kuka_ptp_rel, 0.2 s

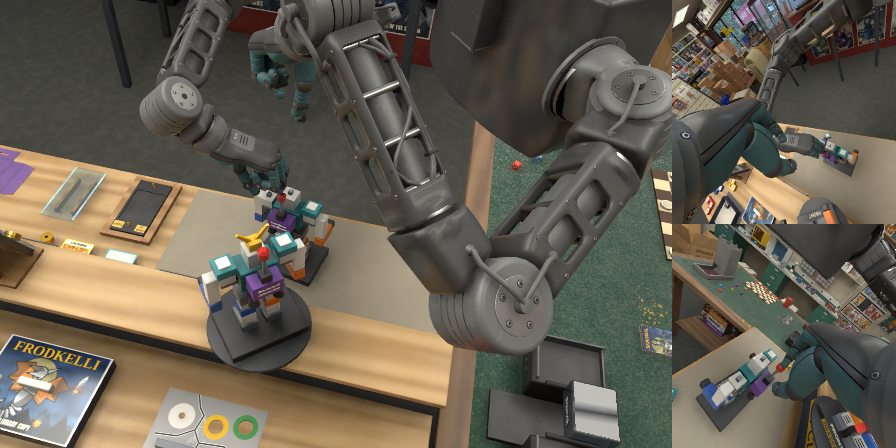R joints 78 35 -92 91 127 -87 -99, 407 -82 239, -15 9 -98, -86 47 18, 15, tips 15 25 124, 15 67 124, 7 43 74, -10 40 66. L joints 73 27 -45 114 92 -92 -3, 405 8 491, 1 -1 -100, -10 99 -1, 19, tips 15 -23 124, 15 -70 125, 6 -44 74, -10 -40 66. Torso joints 497. Base. Camera 659 606 979, -33 -57 -75, -90 44 6

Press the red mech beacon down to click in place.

R: PTP_REL {A1 -0.44, A2 0.17, A3 -0.13, A4 0.25, A5 -0.36, A6 0.35, A7 -0.11}
R: GRIP(15.8)
L: PTP_REL {A1 -0.01, A2 0.01, A3 0.01, A4 0.07, A5 0.03, A6 0.00, A7 0.08}
